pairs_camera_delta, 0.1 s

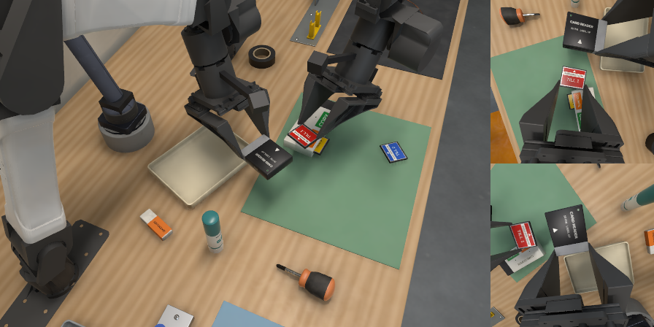R 12 -33 674, 27 76 59, -77 54 -34, 54. L 111 -64 684, -33 81 47, -62 -57 54, 42. Camera 1417, -3 -60 -80

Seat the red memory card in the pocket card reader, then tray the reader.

R: position x=+0 y=+0 z=+0 grip=-10 | L: position x=-8 y=+1 z=-3 rotation rx=-0.1 ry=+0.0 rz=-0.3 grip=-10
